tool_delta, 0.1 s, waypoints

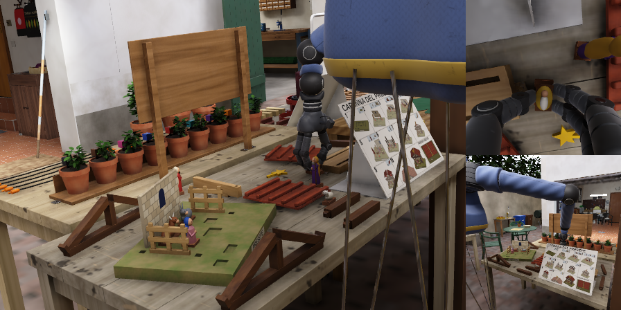R 223 509 1664, -2 100 -1, -82 -2 -57, 20, tips 0 -21 176, 15 22 178, -15 22 178. Base. Camera 554, -2 26 96, 100 9 0

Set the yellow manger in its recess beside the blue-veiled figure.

R500500485500500500485t500514495i500489496m500489497 B500500500
